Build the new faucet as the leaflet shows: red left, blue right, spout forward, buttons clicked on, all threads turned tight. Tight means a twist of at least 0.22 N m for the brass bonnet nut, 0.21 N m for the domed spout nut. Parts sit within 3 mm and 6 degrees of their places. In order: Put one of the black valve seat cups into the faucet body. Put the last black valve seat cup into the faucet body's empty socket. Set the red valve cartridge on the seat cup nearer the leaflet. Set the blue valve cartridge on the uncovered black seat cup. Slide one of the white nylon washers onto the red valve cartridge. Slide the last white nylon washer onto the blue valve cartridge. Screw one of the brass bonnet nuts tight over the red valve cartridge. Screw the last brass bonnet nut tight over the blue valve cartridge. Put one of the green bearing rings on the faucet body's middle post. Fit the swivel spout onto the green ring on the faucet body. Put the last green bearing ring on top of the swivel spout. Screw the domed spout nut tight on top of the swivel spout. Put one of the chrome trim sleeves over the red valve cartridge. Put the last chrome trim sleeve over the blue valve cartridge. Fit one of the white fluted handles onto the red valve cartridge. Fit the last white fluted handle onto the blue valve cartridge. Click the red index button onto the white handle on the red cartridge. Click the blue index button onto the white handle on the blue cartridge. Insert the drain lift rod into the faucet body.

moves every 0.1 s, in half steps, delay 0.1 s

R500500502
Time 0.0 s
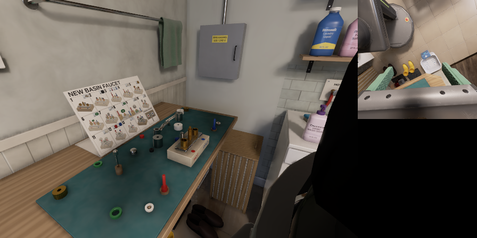C526 R506548245500600500417500444110e589458271

B503498500
B509494500
B519488500
B528481499
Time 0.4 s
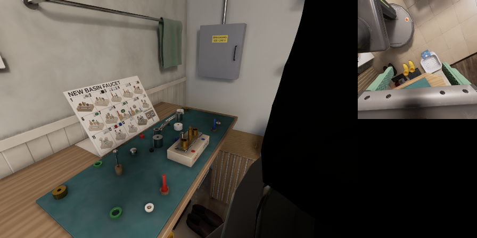C526 R506548249500600501417500444110e589458275

B536475499
B543471499
B549468499
B552465499
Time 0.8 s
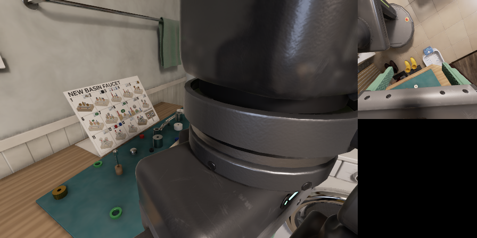C526 R506548272500600500417500445110e589458297

B554464499
B554464499
B553465499
B550466499
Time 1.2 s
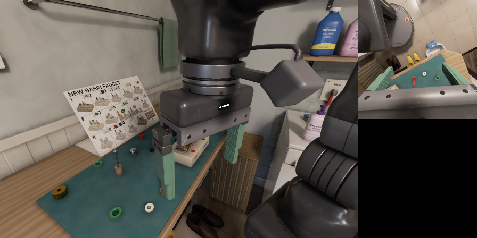C526 R506548301500600500417500445110e589458326

B546469499
B540473499
B532479499
B524484500
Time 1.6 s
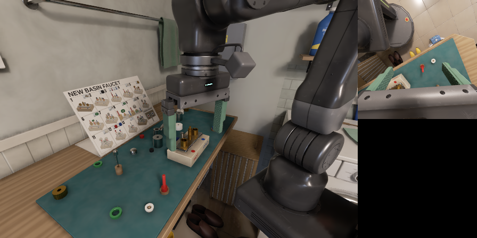C526 R506548323500600500416500445110e590458347

B515490500
hold
hold
hold
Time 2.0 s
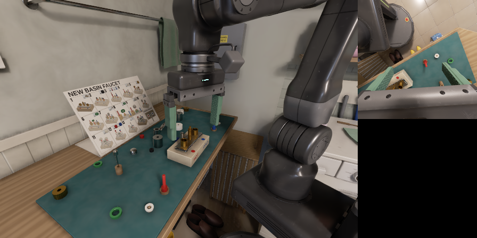C526 R506548327500600500416500445110e590458352

hold
hold
R492508521500504500460
R480518540500510500460
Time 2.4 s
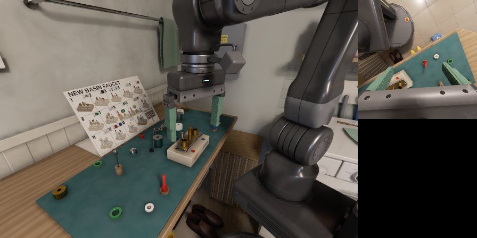C526 R505548328500600500416500446110e589458352

R468528561500512500460
R461534575500512500500
R458538582500512500460
R458540584500512502460
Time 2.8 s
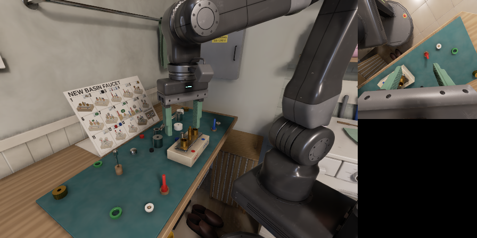C526 R497556343501600499411500454070e581458349

R458542584502512502460
R456542582502510500460
R456544582502510500500
R458546582502512502480
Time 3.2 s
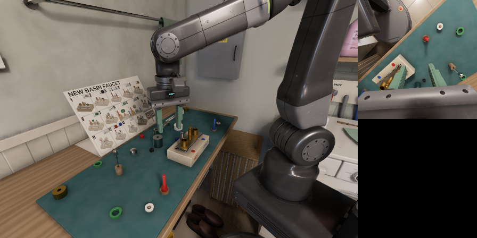C526 R488565361501600500408500462030e566460349

R460548583502512502500
R460548581500512500500
R458550578500512500500
R461550573502510502500
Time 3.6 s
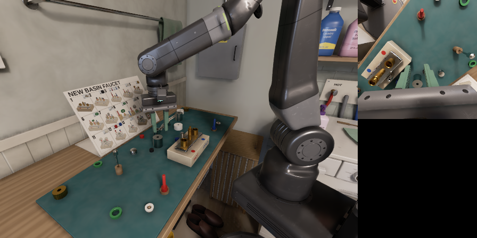C526 R478576379500600499404500470029e550464354

R478530546502506502500
R495508516
hold
hold
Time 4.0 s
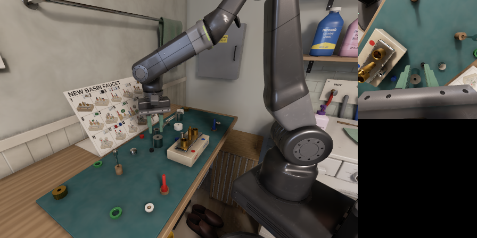C526 R475580385500600500404500473029e545466357

hold
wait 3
R504498498
hold
hold
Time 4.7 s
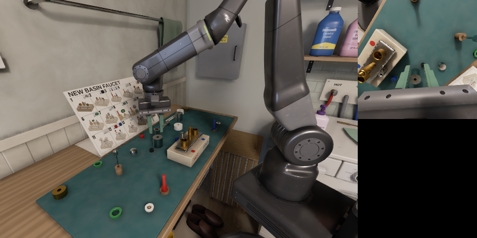C526 R475580384500600500404500473029e545466357

hold
R495510510500504500500
R484526521500508500500
R475544530500508500500
R471556533500508500500
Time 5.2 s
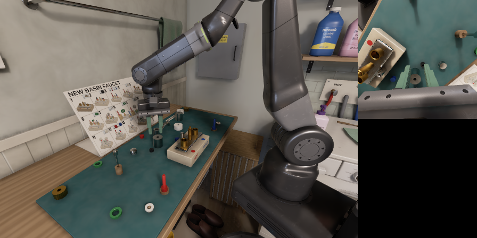C526 R473584387500600500403500477029e539469359

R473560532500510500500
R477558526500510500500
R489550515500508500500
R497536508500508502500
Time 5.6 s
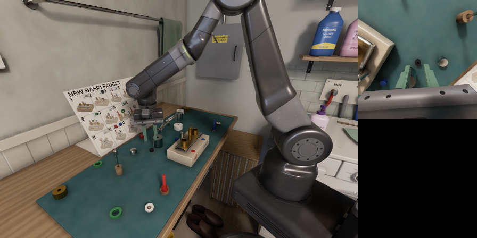C526 R467597394501600500401501483029e527476363

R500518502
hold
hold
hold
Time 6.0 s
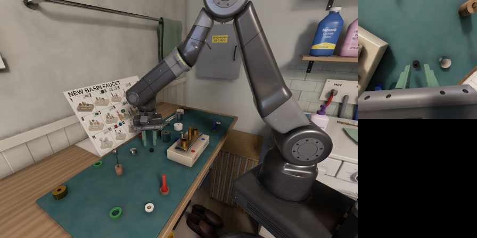C526 R467601394500600499401500486029e525477364

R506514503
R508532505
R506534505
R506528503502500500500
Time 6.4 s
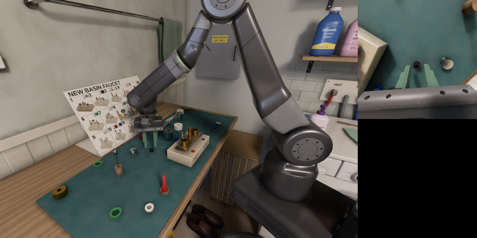C526 R467606395500600500401500486029e523480365

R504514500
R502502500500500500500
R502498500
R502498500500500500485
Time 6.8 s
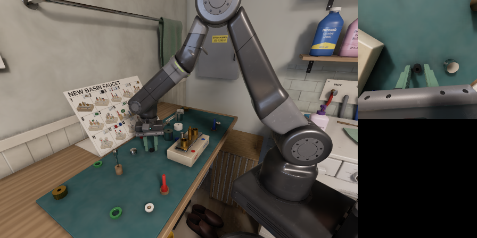C526 R467608395500600500401500486029e521480365

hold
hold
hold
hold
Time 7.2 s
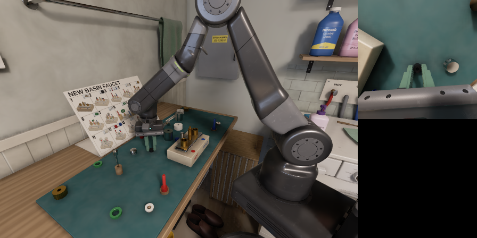C526 R467608395500600500401500486018e521480365

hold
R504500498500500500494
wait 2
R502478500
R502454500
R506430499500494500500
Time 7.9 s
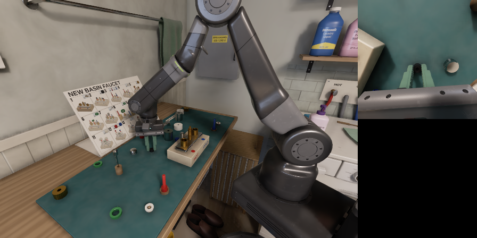C526 R467605395500600500401500486018e524478364

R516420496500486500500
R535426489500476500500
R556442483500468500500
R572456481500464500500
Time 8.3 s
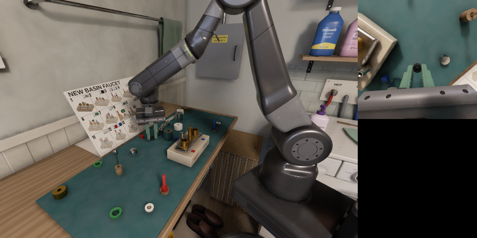C526 R472590394500600500404500473018e538470361

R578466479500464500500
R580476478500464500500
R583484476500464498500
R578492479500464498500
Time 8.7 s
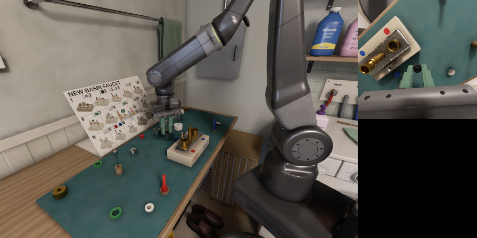C526 R489583389499600500415500447018e554463357

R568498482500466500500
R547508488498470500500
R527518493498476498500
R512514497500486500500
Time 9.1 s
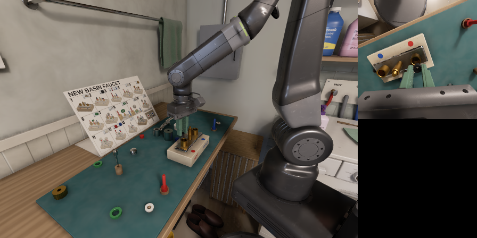C526 R502584385500600500430500428018e561461355

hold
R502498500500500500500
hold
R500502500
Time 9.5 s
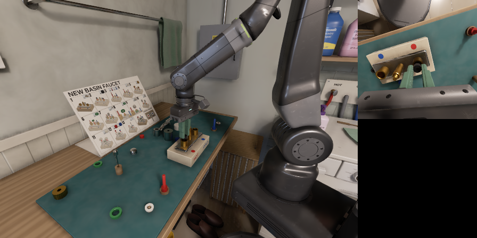C526 R503585385500600500433500425018e561461355

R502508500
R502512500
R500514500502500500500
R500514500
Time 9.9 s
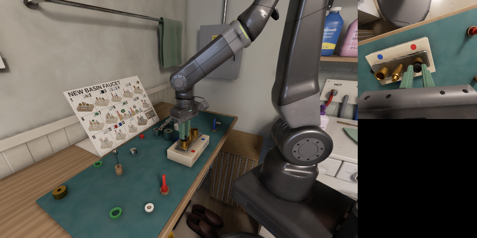C526 R503587385500600500433500426018e559462356

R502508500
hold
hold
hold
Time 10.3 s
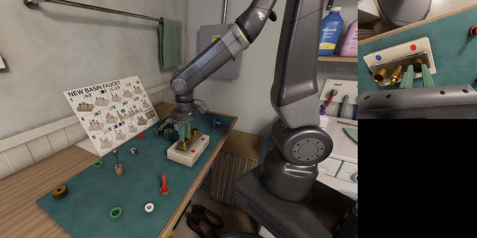C526 R503589385500600501433501426018e558462356

R500498500500500502510
R502498500500500502508
R502500500
hold
hold
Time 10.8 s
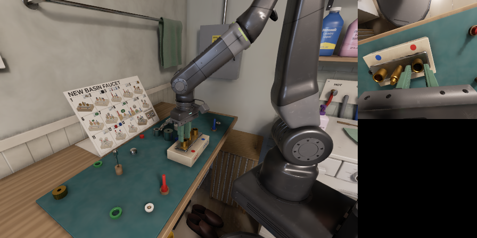C526 R503589385499600501433500426027e558462356

hold
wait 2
R502480500500506500500
R504458502500514500503
R507442509500524500500
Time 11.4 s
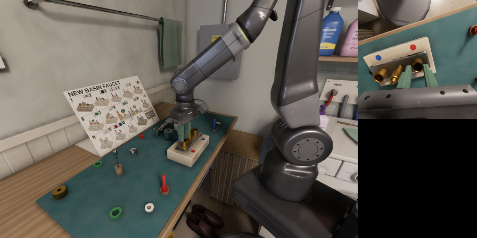C526 R502586385499600501431500428026e562461355

R512436519500530500500
R520446538498534500500
R529464553498534500500
R534490564500534500500
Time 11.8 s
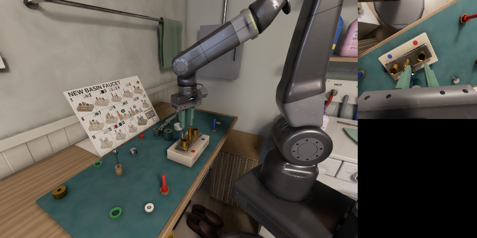C526 R506574391499600500416499446029e571459355

R536512568500534498500
R536526568500534498500
R534536566500534500500
R535542560502534500500
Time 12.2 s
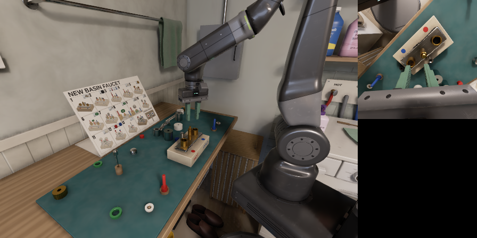C526 R513577406500600500405500469029e567460360

R533548557502534500500
R531552553500534500500
R527554551500534500500
R522554540502534498500
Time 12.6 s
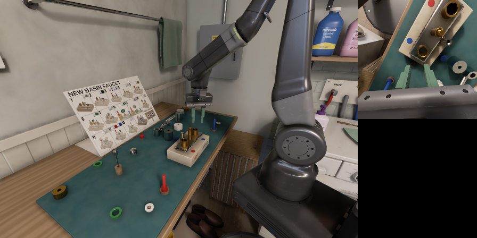C526 R520588418499600499400499495029e559463370

R517552530502532498500
R509546515500522500500
R504538504500512500500
R502522500
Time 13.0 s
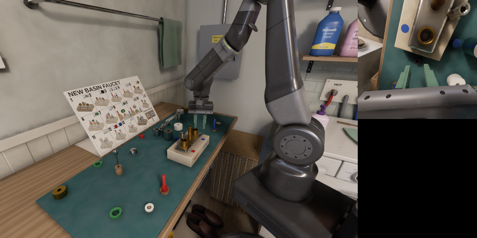C526 R523599424500600500401500515029e553467377

hold
R502498498
hold
R502502498
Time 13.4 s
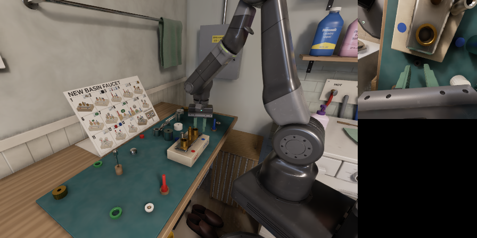C526 R523601424500600500401500516029e552467378

R502516498
R500530498
R500534500
R502528500
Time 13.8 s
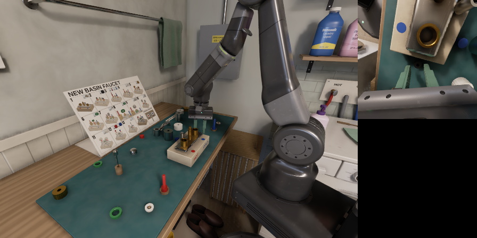C526 R523606424500600500401500516029e548470381

R502514498
hold
R502500498
R502500498500500502485
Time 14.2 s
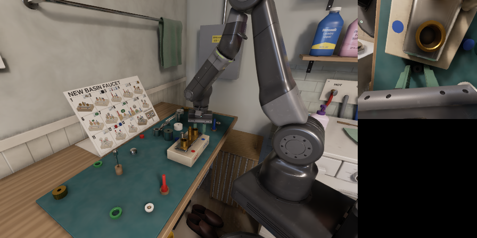C526 R523608424500600500401500516029e547471382

hold
R502498500500500500500
hold
hold
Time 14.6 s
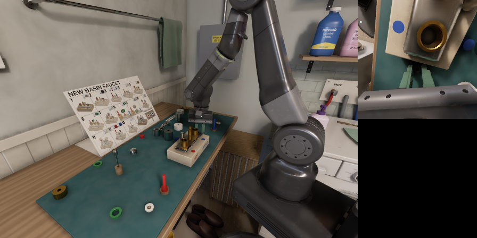C526 R523609424500600500401500516018e547471382

hold
R500478498500498500494
R500452498500496500500
R500426496500486500500
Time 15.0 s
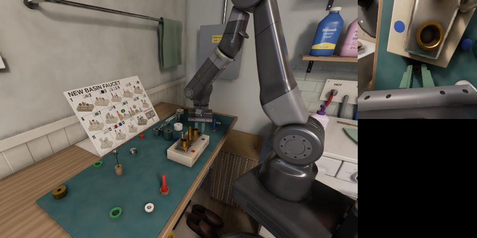C526 R523604424500600500401500515018e550468379

R500408496500478500500
R499398492500474500500
R494398483500472500500
R485412464500472500500
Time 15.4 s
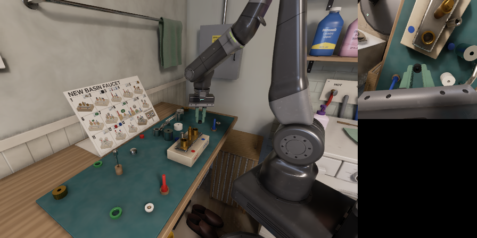C526 R522582422500600500400500496018e564462367

R477436446500472500500
R474492439500472500500
R475542443498474500500
R482556462498478500500
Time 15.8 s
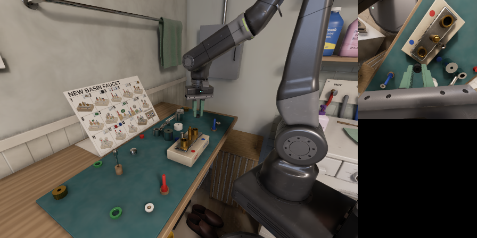C526 R517579410500600500403500475018e567460361

R492546481500482500500
R499526492
R500508498
hold
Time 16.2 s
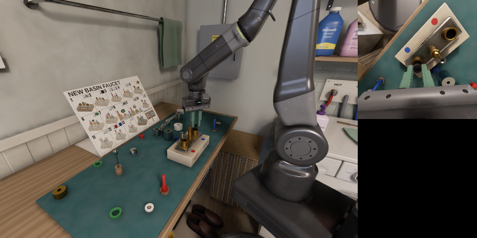C526 R515586407500600500406500467018e563461362

hold
R502506500500498500500
R502514498
R502516498
R500512500
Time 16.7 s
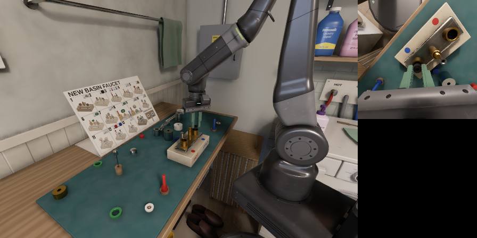C526 R516588407500600500406500466018e561462363

R500506500
R502502500
hold
hold
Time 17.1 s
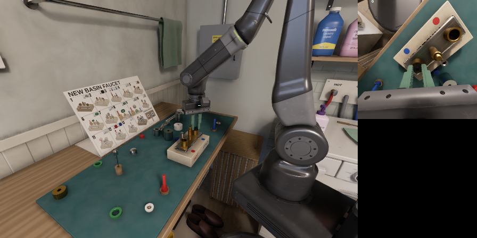C526 R516589407500600500406500466018e560462364

R500500500500500500510
R500500500500500500508
R502498500
hold
hold
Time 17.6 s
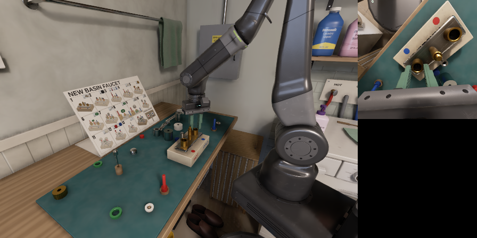C526 R516589407500600500406500466026e560462364

hold
R500478498500496502500
R499454494500492502497
R492434477500486500500
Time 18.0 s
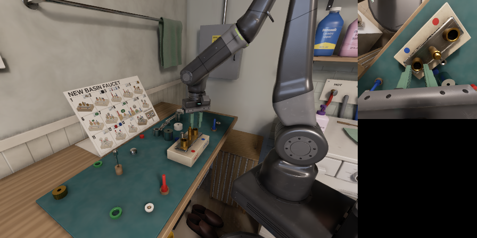C526 R515584407499600500407499464023e564461361

R482428458500480498500
R472442435500478500500
R464464418500478500500
R460484410498478500500
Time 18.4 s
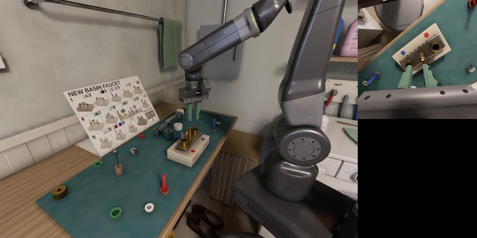C526 R509572394500600501414500449023e573459354

R459498408498478500500
R459508408498480500500
R459516408498480500500
R459522408500478502500
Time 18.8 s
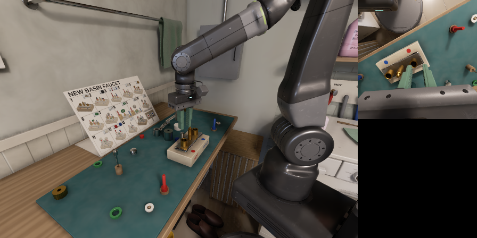C526 R500573373500600500423500436023e571459351

R459526408500478502500
R460530410498478500500
R460534412498478500500
R462538418498478502500
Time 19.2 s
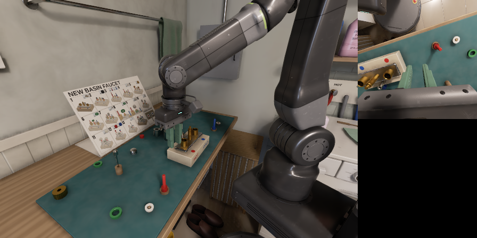C526 R491579354500600501435501424023e562461346

R467538427498478502500
R475534445498478500500
R485528464498480500500
R494516483
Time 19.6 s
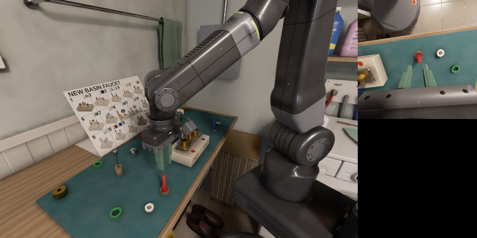C526 R486586341500600500448500415023e552464341

R498504496500496502500
hold
R502500500500500500500
R502502502
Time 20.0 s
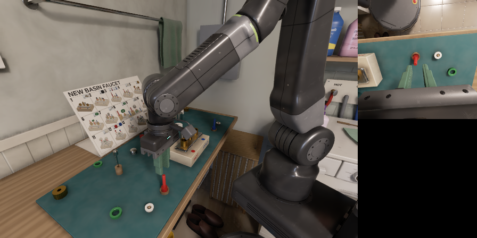C526 R485587340500600500449500414023e552464341

R501518506
R503534510
R503546508
R504548504
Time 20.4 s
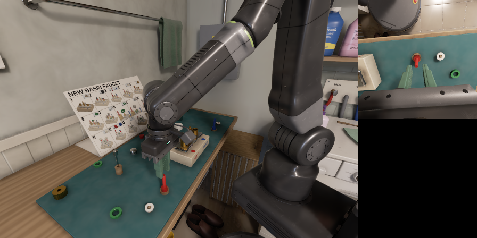C526 R485594341500600500449500414023e547466340

R504540502
R502528502
R502514502
hold
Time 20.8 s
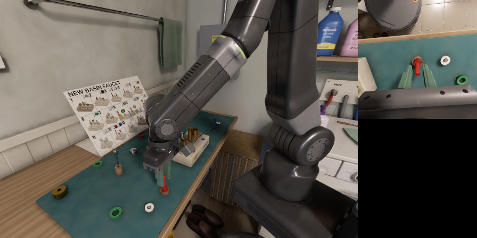C526 R485600342500600500449500414023e542468339

hold
R502498500500500500484
hold
hold
hold
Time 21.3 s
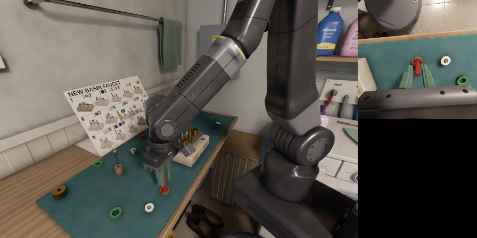C526 R485600342500600500449500414009e542468339

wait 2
R502500500500500500497
R502500500500500500497
R502500502500500500497
R502500502498500500497
R502500502498500500497
R502500500500500500497
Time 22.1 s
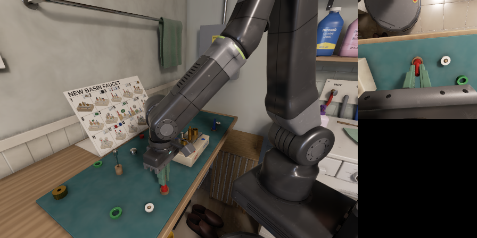C526 R485600342500600499449499414009e542468339

R502500500502500500497
R502500500500500500497
R502496500500500500497
R502482502500500500497
